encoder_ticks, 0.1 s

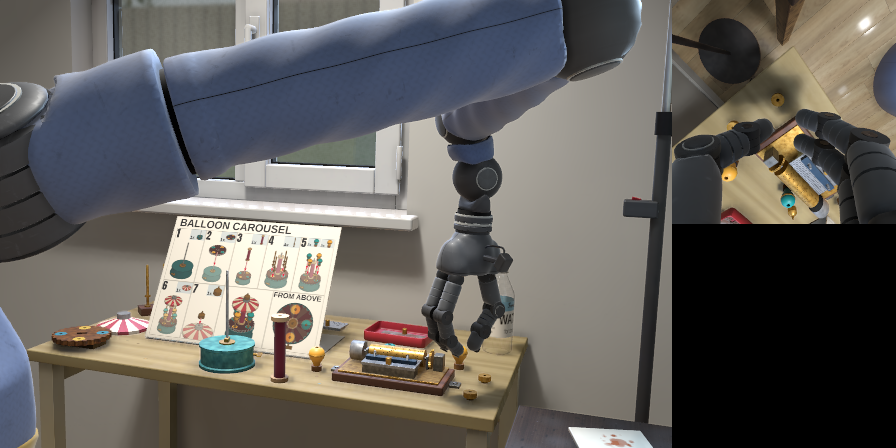R joints 120 54 -129 98 -74 18 -14, 757 -471 96, -2 4 -100, -81 58 4, 24, tips 0 -24 176, 15 22 178, -15 22 178. Torso joints 454. Camera -418 -803 446, 89 43 -14, 43 -90 2
3419,2661,586,3162,1202,2247,1885,24,0,-24,176,15,22,178,-15,22,178,454

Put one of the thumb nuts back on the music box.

3423,2665,576,3167,1207,2237,1776,24,0,-24,177,15,22,178,-15,23,178,454
